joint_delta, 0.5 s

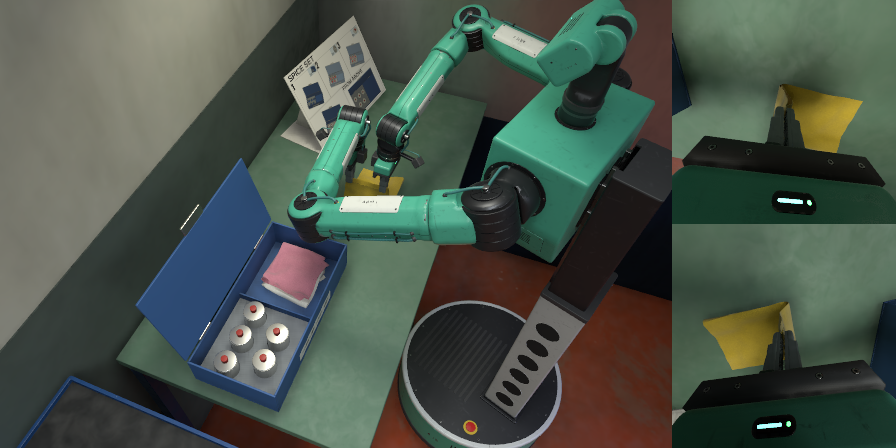R joints 89 11 -113 103 -96 62 -104, 469 53 958, -1 10 -99, -30 95 10, 4. L joints 68 25 -83 92 -110 95 85, 571 87 956, -5 10 -99, 31 -95 -11, 3. Torso joints 762. Base. Camera -140 946 2135, 42 -46 -78, -75 -66 -1

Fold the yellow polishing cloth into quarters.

R496524499510494485487502 L503474494474501511507497 B500500500
